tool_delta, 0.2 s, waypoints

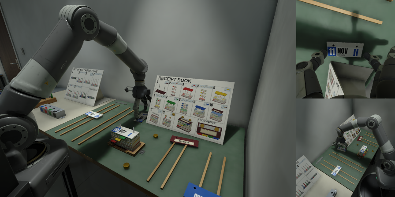R -56 402 851, 0 100 1, 36 -1 93, 108, tips 0 -67 176, 30 123 158, 0 65 178, -30 125 157. Base. Camera 449, -1 35 94, 100 3 0

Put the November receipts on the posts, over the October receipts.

R500497513500500500501t500500501i500502498m500500500r500499500 B500500500
